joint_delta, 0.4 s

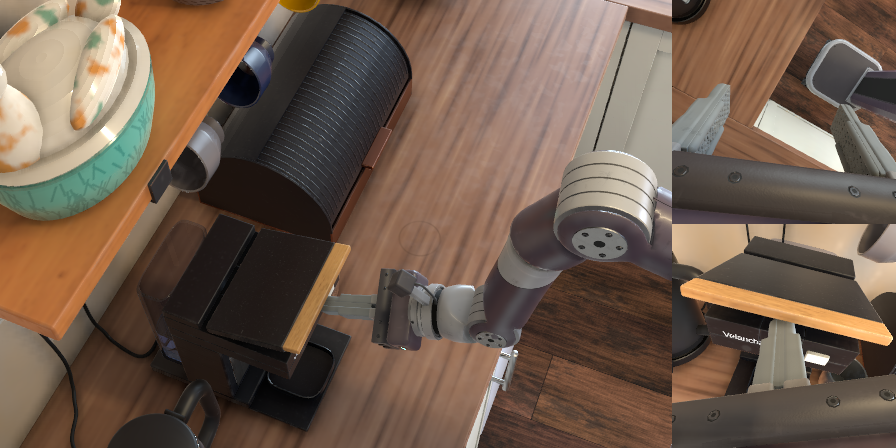R joints -8 38 17 114 0 -61 160, 598 -118 254, 94 12 -33, 23 -92 32, 0. L joints 19 10 -6 128 25 48 75, 377 223 352, 15 -28 -95, -94 -35 -4, 94. Torso joints 918. Camera 308 438 1382, 25 -50 -83, -92 -40 -4

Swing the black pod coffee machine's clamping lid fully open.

R505426401456500804500500 L499502500498500500501500
